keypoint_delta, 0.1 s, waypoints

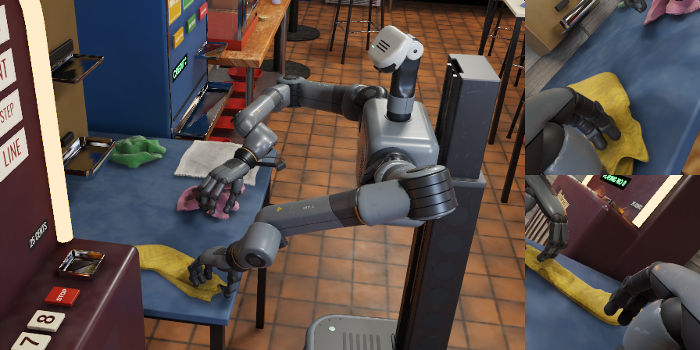R -84 870 1396, -29 91 -31, -62 -43 -66, 48, tips 17 14 123, 26 79 125, 6 79 124, -16 80 121. L -74 924 1152, -13 99 8, 76 16 -63, 50, tips 17 -14 123, 27 -80 125, 6 -80 125, -16 -80 121. Base. Camera 1705, 2 48 88, 100 -3 0

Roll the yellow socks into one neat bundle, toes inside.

R499500498504502507498500500t500500500i500500501m500500500r500500500 L499502500499499502506501497t500500500i500500500m500500500r500500500 B500500501
